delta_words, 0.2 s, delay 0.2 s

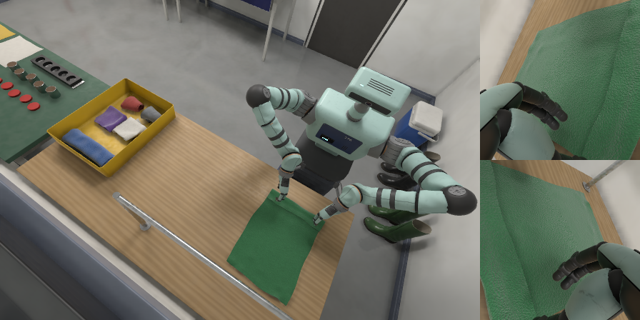R 279 948 410, -10 99 8, -9 7 -99, 44, tips 13 11 105, 18 68 105, 3 67 105. L 458 948 293, 11 99 -5, 87 -7 49, 43, tips 13 -11 105, 18 -67 105, 3 -67 106. Base. Camera 1832, 8 85 52, 100 -10 0

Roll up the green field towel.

R right 8 down 7 away 2 tipnear 4 cw 10 tipright 1 open 1t500499500i500500500m500500500 L left 1 down 7 away 8 tipnear 1 ccw 10 tipleft 4 open 1t500500500m500500500
